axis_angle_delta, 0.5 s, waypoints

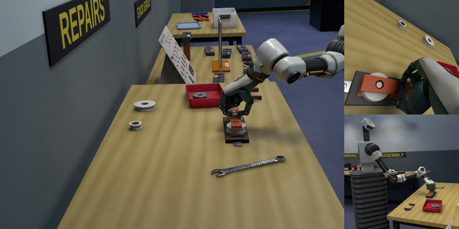R 526 -345 46, 0 0 -100, 39 -92 0, 4, tips 13 33 107, 19 60 109, 7 45 62, -10 43 56, -22 42 51. Base. Camera 1541 540 534, -62 -71 -33, -75 66 -4

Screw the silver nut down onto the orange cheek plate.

position: -0.3 -0.1 -0.2; rotation: -0.01 0.04 -1.00 9.2; gripper: 0.0; thumb: 0.8 2.2 -1.5; index: 0.4 -2.2 -1.6; middle: 0.0 0.0 0.0; ring: 0.0 -0.1 0.0; little: 0.1 -0.1 0.1
base: 0.0 0.0 0.0
